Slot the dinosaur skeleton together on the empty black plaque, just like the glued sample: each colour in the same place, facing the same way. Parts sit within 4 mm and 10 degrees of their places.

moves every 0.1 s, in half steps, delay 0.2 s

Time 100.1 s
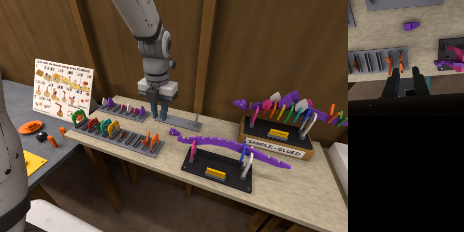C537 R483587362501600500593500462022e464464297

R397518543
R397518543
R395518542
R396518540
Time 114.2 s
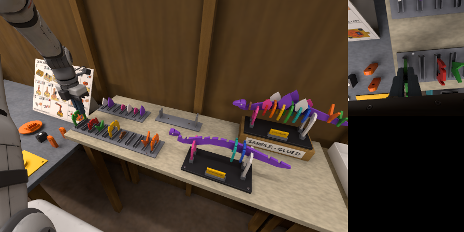C537 R401605394500600500593500462005e428487325

R519424493
R541436484
R565456473
R585474467
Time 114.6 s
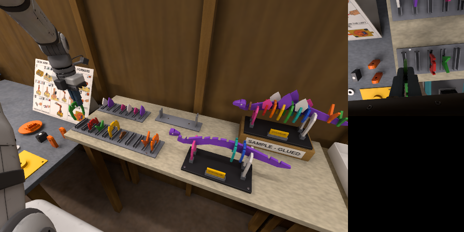C537 R404591393500600501593501462005e432480318

R597486463
R601490460
R601490460
R601492460
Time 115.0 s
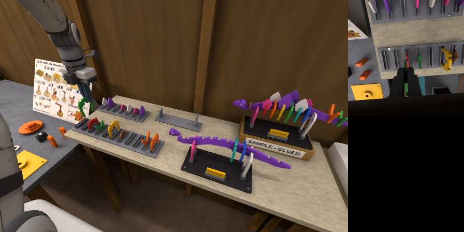C537 R423586386499600501593501462005e442472311

R601492460
R601492460
R600490459
R599490461
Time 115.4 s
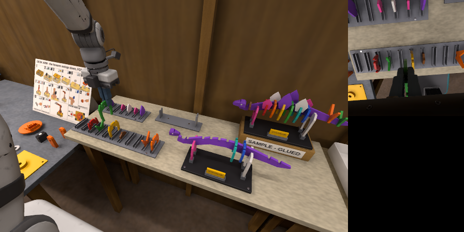C537 R445584377499600501593501462005e452467303

R600492462
R601492460
R601490460
R601490460
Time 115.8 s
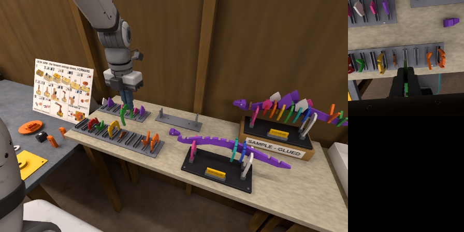C537 R467582369500600501593501462005e460464296

R600492462
R600492462
R601492460
R601490460
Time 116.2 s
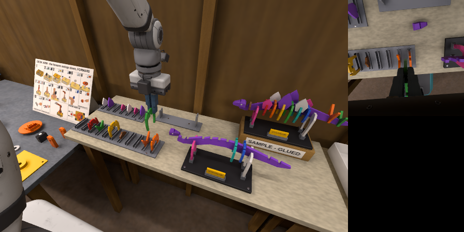C537 R489580361500600501593501462005e467462291

R601490460
R602490463
R602492463
R602492463
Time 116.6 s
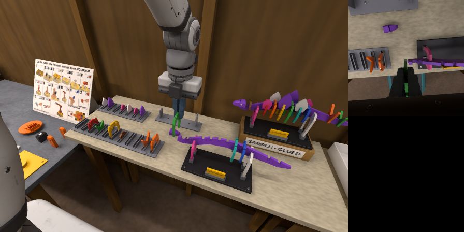C537 R510578352500600501593500462005e474462288

R602494463
R594502465
R582512469500500500500
R555526481
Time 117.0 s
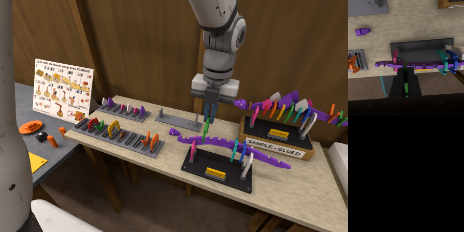C537 R532577344500600501593500462005e483464287

R530536491
R509530496
R503516499
hold
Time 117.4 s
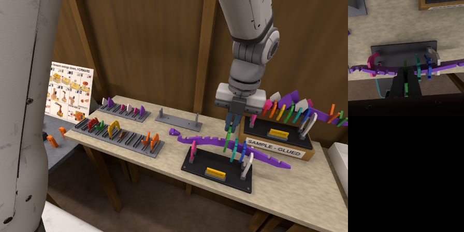C537 R542583340500600501593500462005e489467289

hold
hold
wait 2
R500504500
R499508502498500499500
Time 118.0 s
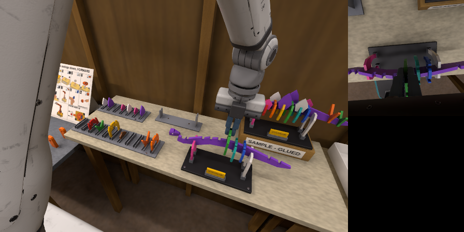C537 R542584340500600501593500462005e489467289

R499510502
R500510500
R501512498
R500512500
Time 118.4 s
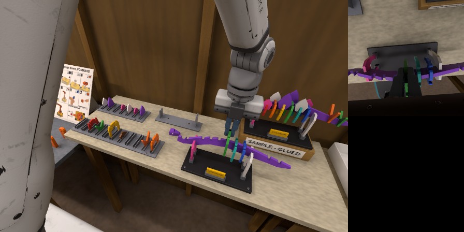C537 R542586340501600500593499462005e490468290

R500512500
R500510500
R500510500
R500512500
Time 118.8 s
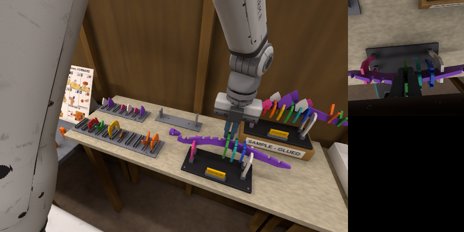C537 R542589340501600500593499462005e491469291

R500512500
R500510500
R500508500
hold
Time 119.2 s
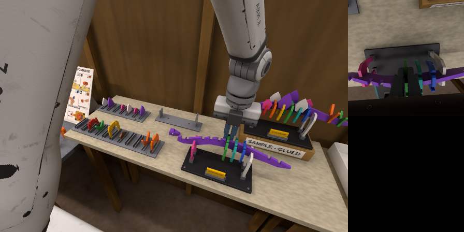C537 R542591340501600500593499462005e492470292

hold
hold
R500500500500500500514
R500500500500500500508
hold
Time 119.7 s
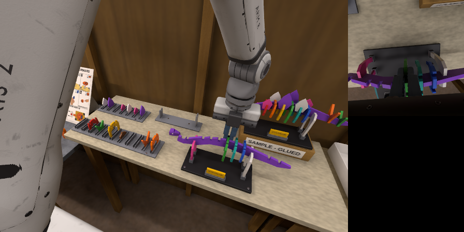C537 R542592340501600500593499462005e492470293

hold
hold
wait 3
R500472500
R498442499500500500509
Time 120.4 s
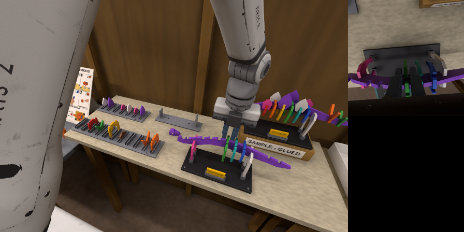C537 R542592340501600500593499462013e492470293

R489428502
R476434508
R452458519
R429484526
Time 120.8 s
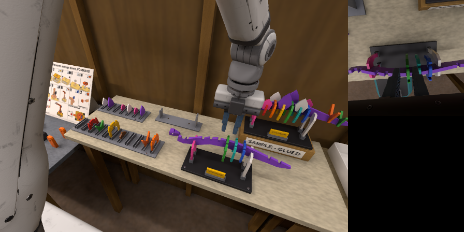C537 R540579341501600500593499462022e486466288

R413506532
R406516535
R403520537
R403520537
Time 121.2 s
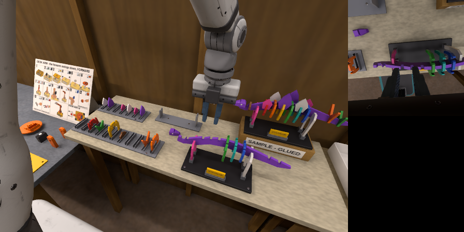C537 R523578348501600500593499462022e478463288

R402520535
R402520535
R403518537
R403520537
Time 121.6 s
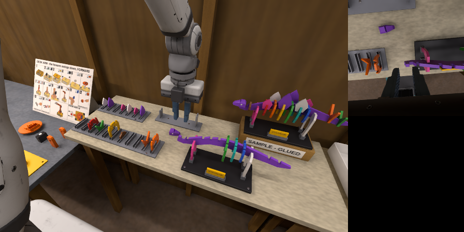C537 R504582354501600500593499462022e473463291

R403520537
R403520537
R403520537
R403520537
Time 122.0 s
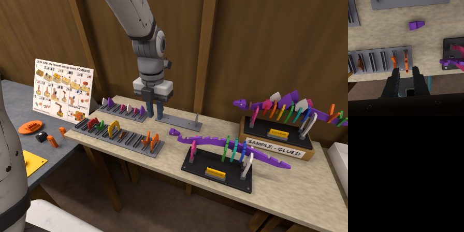C537 R480587363501600500593499462022e464464297

R403520537
R403520537
R405520537
R409524534
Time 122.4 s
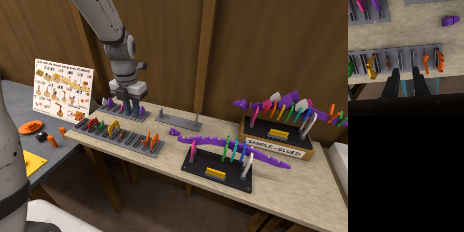C537 R459591371501600500593499462022e456467305

R431530527
R456532517
R481524507
R494512501
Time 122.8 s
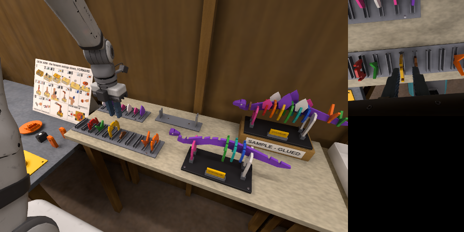C537 R444597377500600500593500462022e449472312

R499502502502500501500
R500500500
hold
hold
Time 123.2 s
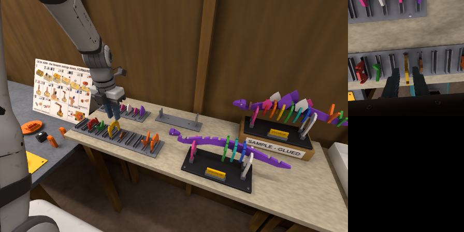C537 R443599377500600501593500462022e449473313

R502514501
R502530501
R500538500
R500536500
R499522497
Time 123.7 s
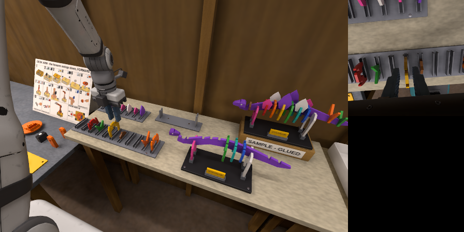C537 R443603377500600500593500462022e449475316

hold
hold
R500498500500500500478
hold
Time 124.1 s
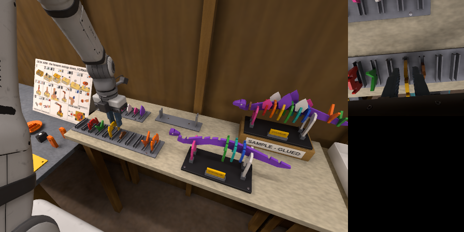C537 R443607377500600501593500462022e449476318

hold
hold
hold
hold
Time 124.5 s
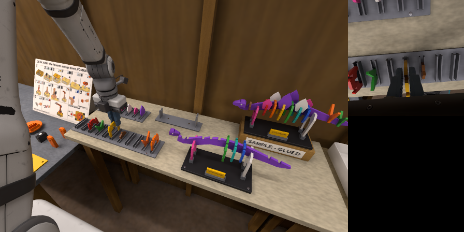C537 R443607377500600500593500462006e449476318

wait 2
R500476500
R504452498
R517434492
R537432486
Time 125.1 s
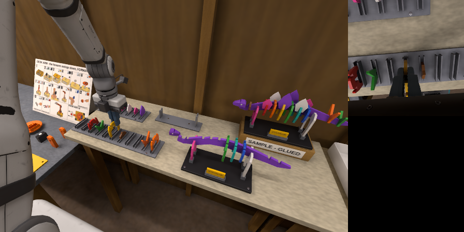C537 R443604377500600501593500462005e449474315

R566446475
R588464466
R600476462
R603480461
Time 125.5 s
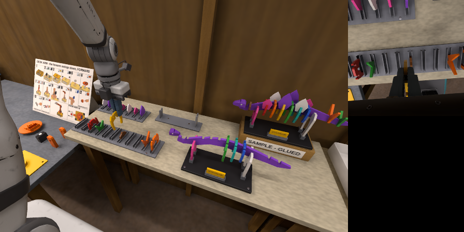C537 R451592374500600501593501462005e453469307

R604482460
R603482461
R604482460
R604482460
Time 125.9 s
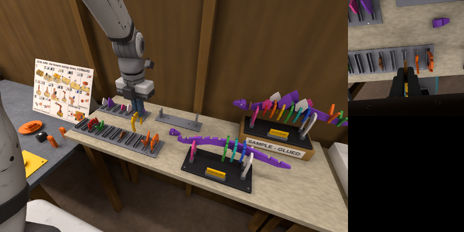C537 R473587366499600501593501462005e462465299

R605482463
R605482463
R605482463
R606482461
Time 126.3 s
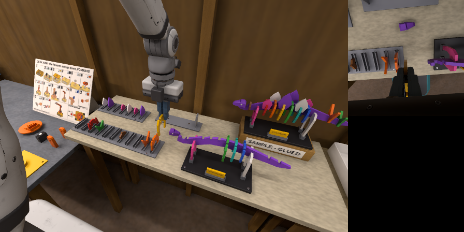C537 R498583357500600501593501462005e471463291

R606482461
R603484461
R596492464
R584504468
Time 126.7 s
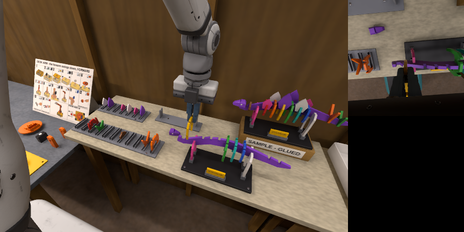C537 R521579348500600501593500462005e478463288

R558522480
R531536492
R513528499
R503514499
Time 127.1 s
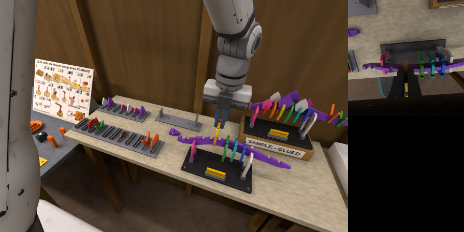C537 R536582342500600500593500462005e486466289

hold
hold
R500500500
hold
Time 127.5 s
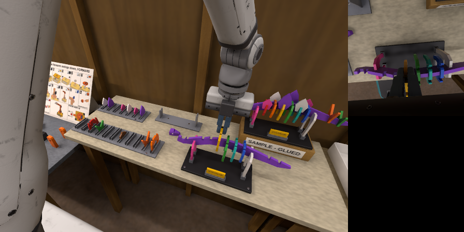C537 R537585342501600500593500462005e487467290

R500500500
R500504500
R500508500
R500512500
R500512500
R500510500
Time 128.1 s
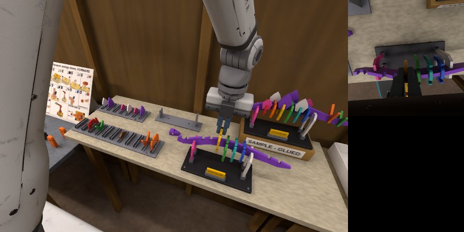C537 R537586342501600500593500462005e487467291

R500510500
R500512500
R500512500
R498510499
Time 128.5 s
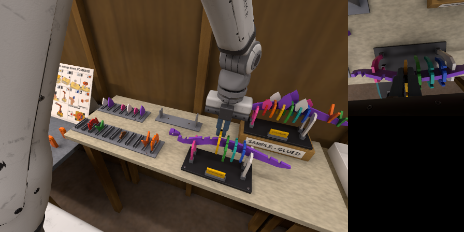C537 R537588342501600500593500462005e488468292

R498510499
R500512500
R500512500
R500508500
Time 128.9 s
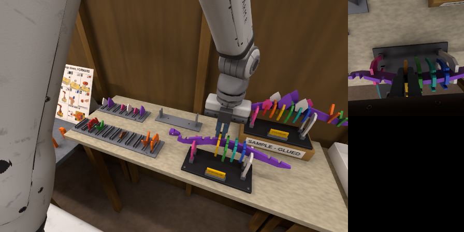C537 R537591342501600500593500462005e489469293

hold
R500500500
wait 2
R500500500499500502514
R500500500499500502508
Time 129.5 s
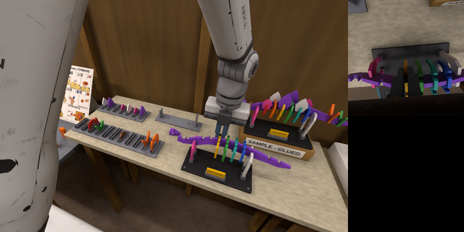C537 R537592342501600500593500462005e490469293

R500500500500500500500
hold
hold
hold
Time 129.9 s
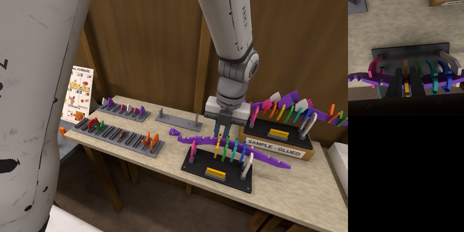C537 R537592342500600500593500462013e490469294

R500472500
R498444499
R492428502
R481434507500500500509
R463462514
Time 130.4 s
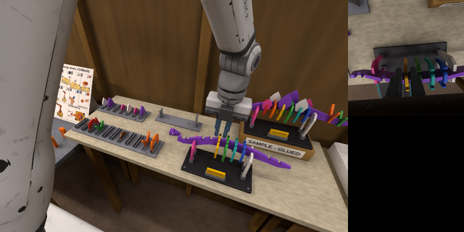C537 R536585342500600500593500462013e486466289

R442492520
R423518527
R414534530
R408540532
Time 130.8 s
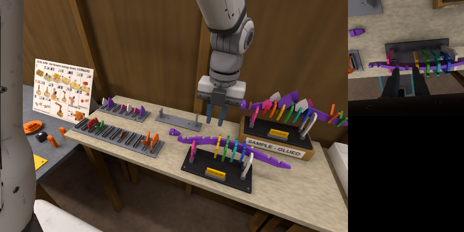C537 R529578345500600500593500462022e480464288

R408540532502500501500
R408540532
R408540532
R410540533
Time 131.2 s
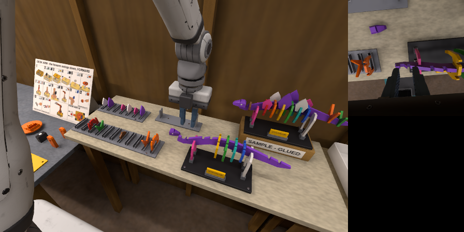C537 R507587353500600500593500462022e474465294

R415542529
R437542521
R463540514
R484528506
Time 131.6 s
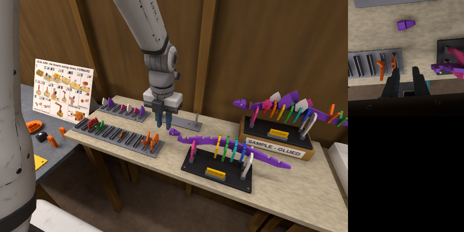C537 R488596359500600500593500462022e469467302

R494512501
R498502499
R500500500
hold
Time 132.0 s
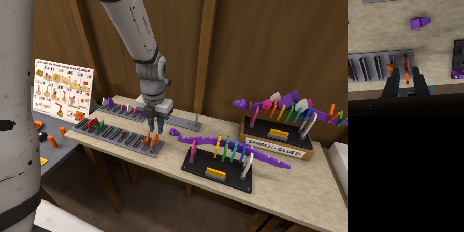C537 R485601360500600500593500462022e469469305

hold
R500514500
R500528500
R502536501
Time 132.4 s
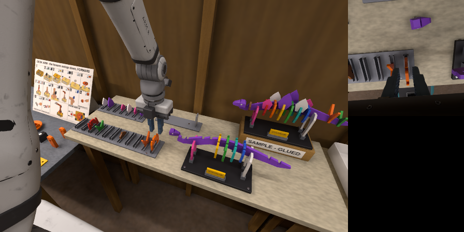C537 R485601360500600501593501462022e469469305

R500534500
R500522500
hold
hold
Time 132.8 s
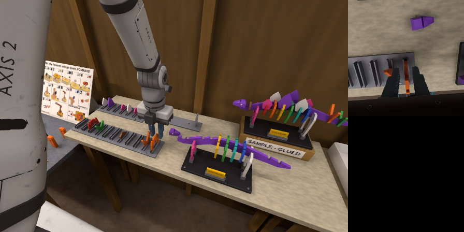C537 R485609360500600500593501462022e471473311

R501498498501500498478
hold
hold
hold
